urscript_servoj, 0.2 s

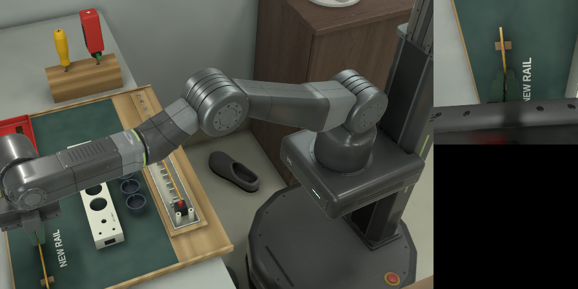R joints -5 73 12 -1 91 99, 838 1 36, 6 -1 -100, -99 8 -6, 2. Torso joints 302. Camera 789 701 910, -32 -63 -71, -89 45 0
servoj([-0.0892, 1.2688, 0.2115, -0.0131, 1.5956, 1.7361])
rq_move(249)
set_torso([0.302])

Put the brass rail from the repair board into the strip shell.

servoj([-0.0878, 1.2272, 0.2156, -0.0128, 1.6299, 1.7348])
rq_move(254)
